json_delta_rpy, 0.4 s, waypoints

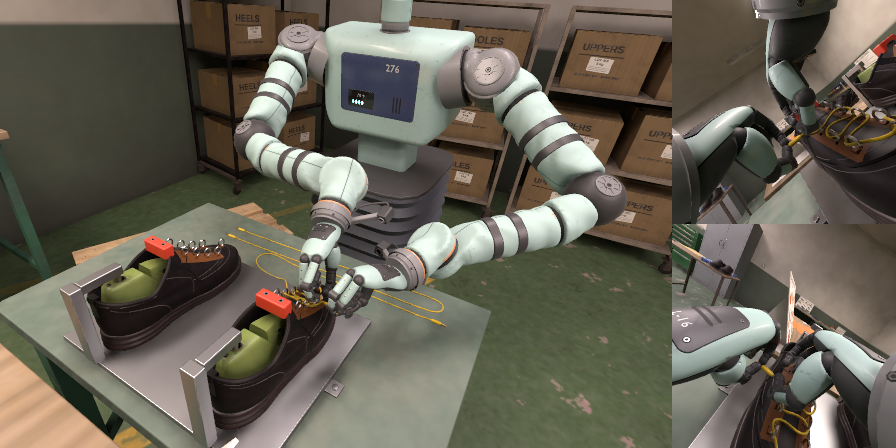R 566 151 118, 35 26 -90, 93 -4 35, 6, tips 15 26 90, 15 53 92, 5 37 62. L 575 177 108, 64 -34 -69, -68 17 -71, 0, tips 15 -32 90, 16 -43 91, 5 -38 52. Base. Camera 927 361 491, -76 -41 -50, -50 86 6

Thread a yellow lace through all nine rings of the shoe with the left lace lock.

{"right": {"position": {"x": 1.2, "y": 10.3, "z": -12.5}, "rotation": {"roll": -4.8, "pitch": 1.3, "yaw": -2.2}, "thumb": {"thumb_x": -0.2, "thumb_y": -0.5, "thumb_z": 0.5}, "index": {"index_x": -0.3, "index_y": -0.4, "index_z": -0.2}, "middle": {"middle_x": 0.0, "middle_y": 0.1, "middle_z": 0.7}}, "left": {"position": {"x": -0.1, "y": 1.1, "z": -0.1}, "rotation": {"roll": -0.1, "pitch": 0.0, "yaw": 0.0}, "thumb": {"thumb_x": 0.9, "thumb_y": -6.7, "thumb_z": -3.3}, "index": {"index_x": 1.8, "index_y": 6.2, "index_z": -3.7}, "middle": {"middle_x": 0.0, "middle_y": -0.1, "middle_z": 0.0}}, "base": {"forward": -0.1, "left": 0.0, "turn_left": 0.0}}
